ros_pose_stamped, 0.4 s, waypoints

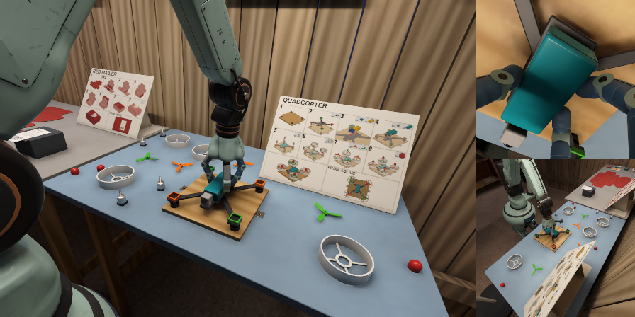R 389 -74 66, 1 3 -100, -1 -100 -3, 42, tips 0 -39 146, 20 16 143, -15 16 144. Base. Camera -82 -297 406, 83 33 -45, 40 -92 7
pose: {position: {x: 0.3888, y: -0.0735, z: 0.0658}, orientation: {x: -1.000, y: 0.005, z: -0.004, w: 0.016}}
gripper: {position: 0.0419}
thumb: {thumb_x: 0.0000, thumb_y: -0.0394, thumb_z: 0.1465}
index: {index_x: 0.0198, index_y: 0.0163, index_z: 0.1435}
middle: {middle_x: -0.0152, middle_y: 0.0156, middle_z: 0.1438}
base: {forward: 0.0000, left: 0.0000, turn_left: 0.000}

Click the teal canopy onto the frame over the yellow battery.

pose: {position: {x: 0.3888, y: -0.0735, z: 0.0678}, orientation: {x: -1.000, y: 0.005, z: -0.003, w: 0.015}}
gripper: {position: 0.0268}
thumb: {thumb_x: 0.0000, thumb_y: -0.0259, thumb_z: 0.1431}
index: {index_x: 0.0200, index_y: 0.0103, index_z: 0.1434}
middle: {middle_x: -0.0147, middle_y: 0.0070, middle_z: 0.1422}
base: {forward: 0.0002, left: 0.0000, turn_left: 0.000}
